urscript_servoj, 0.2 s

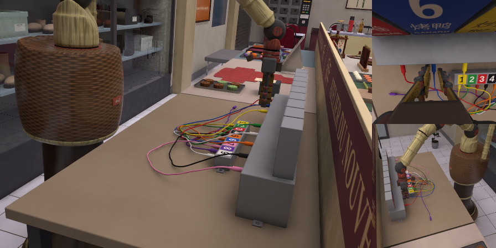R joints -22 50 25 57 0 47 21, 719 273 112, 0 0 -100, 1 -100 0, 22. Torso joints 348. Base. Camera 839 -1136 486, -28 90 -34, 94 32 7
servoj([-0.3754, 0.8724, 0.4326, 1.0009, 0.0038, 0.8244, 0.3643])
rq_move(213)
set_torso([0.348])
set_base([0.000, 0.000, 0.0000])

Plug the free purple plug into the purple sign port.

servoj([-0.3756, 0.8787, 0.4293, 0.9952, 0.0037, 0.8285, 0.3650])
rq_move(204)
set_base([0.000, 0.000, -0.0001])
